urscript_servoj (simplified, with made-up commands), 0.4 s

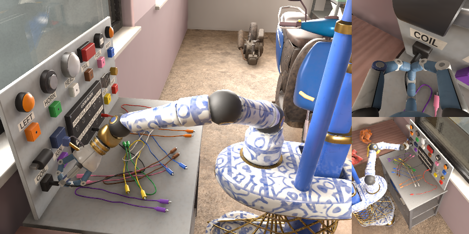R joints -61 58 -62 89 117 45 37, 696 331 91, 64 50 -58, 23 -85 -47, 1, tips 0 -8 133, 8 4 131, -6 7 133. Torso joints 422. Base. Camera 264 973 742, 11 -85 -51, -99 -13 1
servoj([-1.0717, 1.0142, -1.0826, 1.5616, 2.0374, 0.7827, 0.6495])
rq_move(253)
set_thumb([0.000, -0.008, 0.133])
set_index([0.008, 0.004, 0.131])
set_middle([-0.006, 0.007, 0.133])
set_torso([0.422])
set_base([0.000, 0.000, 0.0000])

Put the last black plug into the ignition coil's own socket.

servoj([-1.0754, 1.0120, -1.0833, 1.5658, 2.0382, 0.7827, 0.6478])
rq_move(225)
set_thumb([0.000, -0.016, 0.132])
set_index([0.013, 0.008, 0.133])
set_middle([-0.017, 0.008, 0.132])
set_base([0.000, 0.000, 0.0002])
